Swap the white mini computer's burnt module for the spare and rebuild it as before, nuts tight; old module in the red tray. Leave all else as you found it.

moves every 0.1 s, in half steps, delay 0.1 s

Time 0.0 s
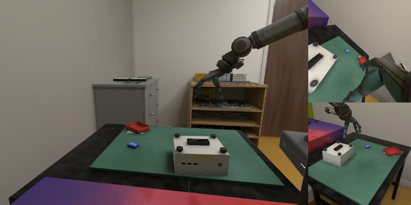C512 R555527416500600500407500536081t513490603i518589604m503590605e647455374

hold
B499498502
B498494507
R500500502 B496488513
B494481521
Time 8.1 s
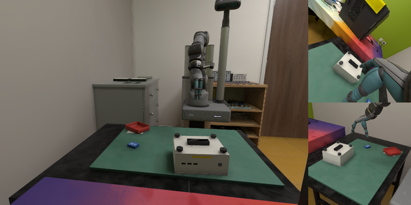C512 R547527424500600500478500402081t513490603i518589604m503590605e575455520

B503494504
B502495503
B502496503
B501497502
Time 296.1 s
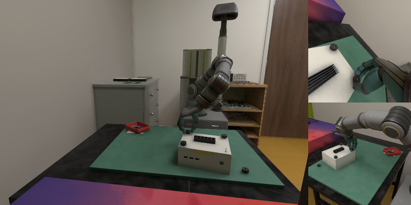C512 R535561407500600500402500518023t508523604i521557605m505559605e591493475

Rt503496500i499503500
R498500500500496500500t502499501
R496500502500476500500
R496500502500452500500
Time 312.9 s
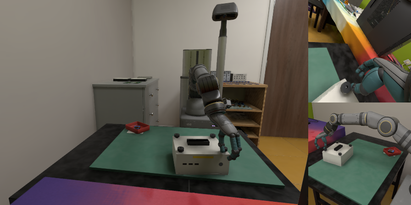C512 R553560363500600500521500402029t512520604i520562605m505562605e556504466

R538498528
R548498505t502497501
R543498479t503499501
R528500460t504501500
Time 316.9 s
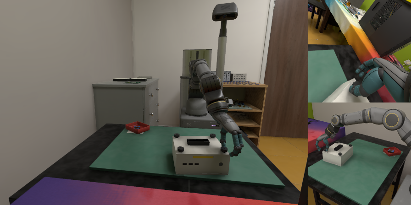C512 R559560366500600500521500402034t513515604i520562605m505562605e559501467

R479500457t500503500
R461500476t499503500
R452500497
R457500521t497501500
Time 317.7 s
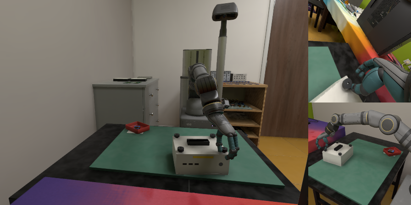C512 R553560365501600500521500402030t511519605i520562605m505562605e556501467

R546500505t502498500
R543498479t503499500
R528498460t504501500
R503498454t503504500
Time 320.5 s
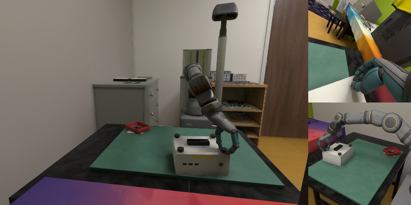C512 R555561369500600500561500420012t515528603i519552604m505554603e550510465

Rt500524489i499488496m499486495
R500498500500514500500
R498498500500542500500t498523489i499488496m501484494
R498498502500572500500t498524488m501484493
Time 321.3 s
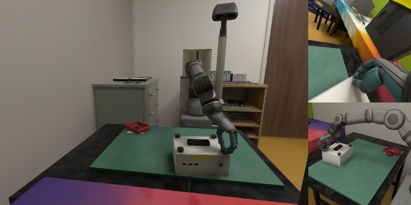C512 R556561370500600500523500403008t514531602i520547603m505556605e558496471

R494500500500598500500t501519492i498495498m499483493
R492498500500574500500t502522490i498492497m500481492
R492498500500546500500t504524489i498491497m500480491
Rt504524488i498492497
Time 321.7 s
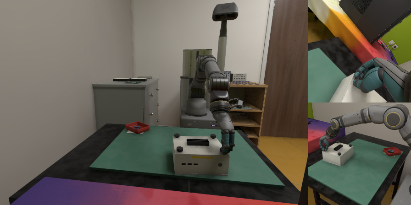C512 R556561369500600500475500403008t511531603i520547603m507557605e571493471

Rt505526487i498492497m497478490
hold
hold
R496500502502488502500t506524489
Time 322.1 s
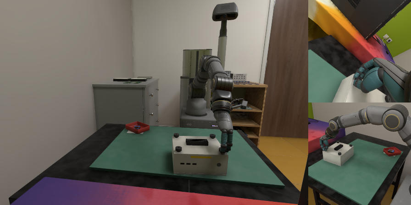C512 R556561369501600499469499405007t511531603i519545603m501556605e572494471

R496498504502476502500t502511496i500497499m503490496
R496498504500474502500t499499500i500501500m502501500
R496498502500482500500t498499500i500501500m501502500
Rt498498500i500501500m500502500
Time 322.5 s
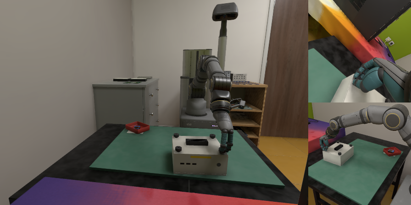C512 R555560369500600499479499402010t513530603i519548604m502557605e569493471

Rt498498500i500501500m500502500
Rt499496500i500503500m500503500
Rt500488501i500511501m502507500
Rt501490501i500514501m503505500
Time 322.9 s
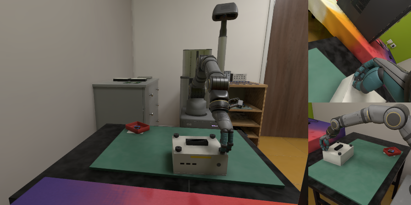C512 R555560369500600499481499402016t511527603i520551604m502561605e568493471

Ri500514501m503501500
Ri500504500m502497500
R500490502t501494500i500504500m501503500
R500476502t501488500i500508500m501509500
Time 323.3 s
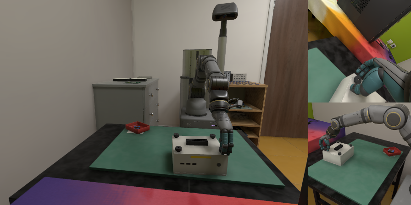C512 R555560369500600499481499402033t512518604i520564605m505563605e568493471

R500446504500498500500t501486500i500512500m500513500
R500416508500496500500
R503394522500492500500
R504386540500490500500
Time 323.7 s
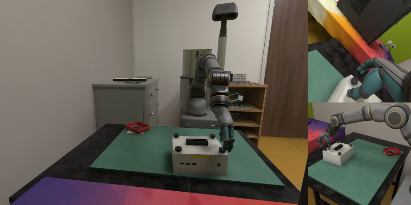C512 R555552370500600499482499402058t513505604i520575605m505575606e568490474

R506400566500490500500
R509422584500490500500
R509450584502492500500
R506472570502494500500
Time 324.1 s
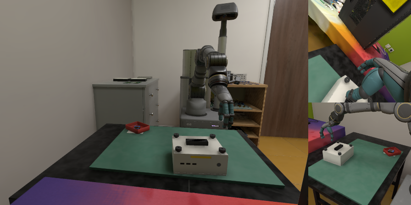C512 R556538379500600499487499401060t513503604i520576605m505576605e568481485

R503488546
hold
R501500510
hold
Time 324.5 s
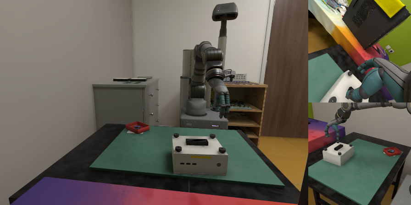C512 R557535387500600499489499401060t513503604i520576605m505576605e568478490

hold
hold
hold
hold
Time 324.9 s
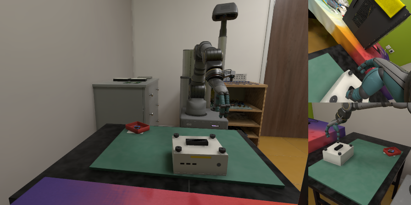C512 R557535387500600500489500401060t513503604i520576605m505576605e568478490

hold
hold
hold
hold
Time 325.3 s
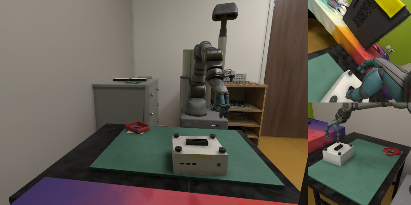C512 R557535387500600500489500401060t513503604i520576605m505576605e568478490

done
